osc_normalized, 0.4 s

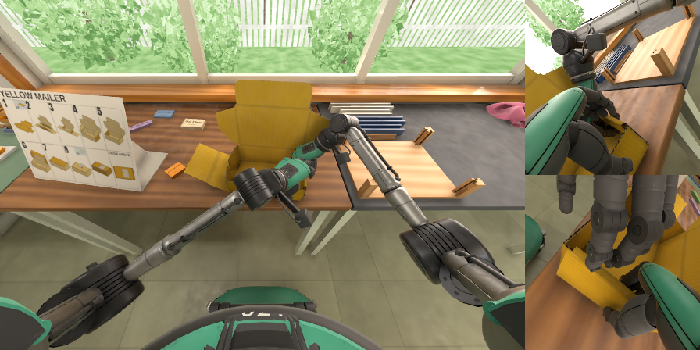R 512 -148 806, -2 -15 -99, 7 99 -15, 3, tips 15 40 122, 19 59 124, 4 58 124, -12 57 121, -27 58 109. L 417 -111 880, 25 -25 -94, -67 66 -35, 73, tips 15 -3 124, 21 -91 125, 4 -91 125, -13 -91 121, -28 -93 108. Base. Head 0 45. Camera 129 -1 1300, 62 0 -79, -1 -100 0

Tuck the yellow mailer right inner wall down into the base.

[0.000, 0.000, 0.000, 0.000, 0.000, 0.000, 1.00, 0.000, 0.000, 0.000, 0.000, 0.000, 0.000, 0.000, 0.000, 0.000, 0.000, 0.000, 0.000, 0.000, 0.000, 0.000, 0.000, 0.022, -0.043, 0.005, -0.003, -0.050, -0.52, 0.000, 0.000, 0.000, 0.000, 0.000, 0.000, 0.000, 0.000, 0.000, 0.000, 0.000, 0.000, 0.000, 0.000, 0.000, 0.000, 0.000, 0.000, 0.000, 0.000]
